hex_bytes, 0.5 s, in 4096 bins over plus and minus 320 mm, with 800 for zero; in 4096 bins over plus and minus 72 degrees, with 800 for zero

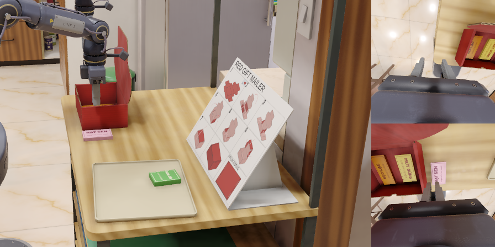R -254 703 1778, 0 100 0, 26 0 -97, 9. L -338 642 2142, 0 100 0, 28 0 -96, 44. Base. Camera 816, 1 40 92, 100 -3 0

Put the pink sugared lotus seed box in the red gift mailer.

7E48818EC80180583F6277FF8027FF80080080099D800800800
